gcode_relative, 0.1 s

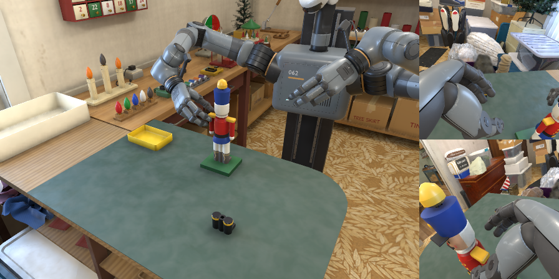R 495 -249 189, -22 78 -58, 96 26 -1, 63, tips 17 7 123, 27 87 125, 6 86 125, -13 40 67. L 507 20 303, -7 -71 -71, -99 10 -1, 36, tips 17 -21 124, 26 -73 125, 6 -73 125, -13 -40 67. Camera 1259 127 604, -77 -38 -51, -43 90 -1

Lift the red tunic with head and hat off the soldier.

T1 G91 G1 X-0.8 Y2.5 Z-2.1 A0.0 B0.0 C0.0 S63.5
